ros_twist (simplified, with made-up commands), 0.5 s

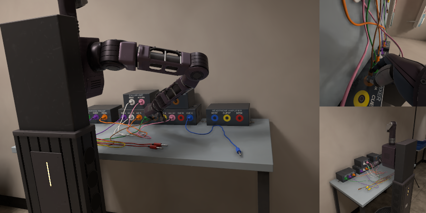R 439 -143 45, 80 8 -60, -9 100 0, 0, tips 13 33 104, 14 51 106, 6 38 52, -9 36 47, -18 35 43. Base. Camera -800 -664 363, 91 36 -19, 35 -93 -8

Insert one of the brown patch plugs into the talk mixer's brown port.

twist: {linear: {x: -0.013, y: 0.003, z: 0.000}, angular: {x: -0.01, y: 0.02, z: -0.04}}
gripper: {position: 0.011}
thumb: {thumb_x: -0.004, thumb_y: -0.043, thumb_z: 0.010}
index: {index_x: -0.005, index_y: 0.038, index_z: 0.009}
middle: {middle_x: 0.000, middle_y: -0.002, middle_z: 0.012}
ring: {ring_x: 0.000, ring_y: -0.006, ring_z: 0.007}
little: {little_x: 0.001, little_y: -0.004, little_z: 0.004}
cmd_vel: {linear: {x: 0.000, y: 0.000}, angular: {z: 0.000}}
